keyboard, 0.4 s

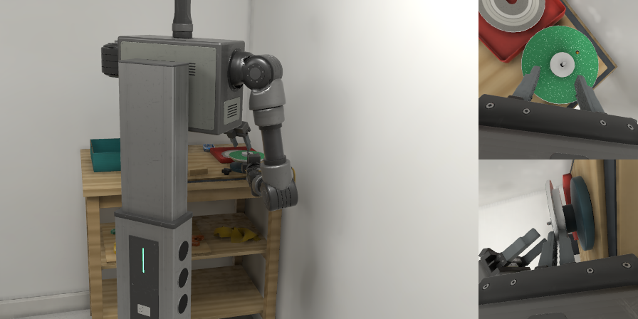R 67 585 2072, -11 0 99, 0 100 0, 6. L 32 534 2130, 32 85 42, 81 -1 -58, 58. Base. Camera 651, 1 27 96, 100 -4 0

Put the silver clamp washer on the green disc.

R> x6 L> a26 r1 s26 k12 q31 j3
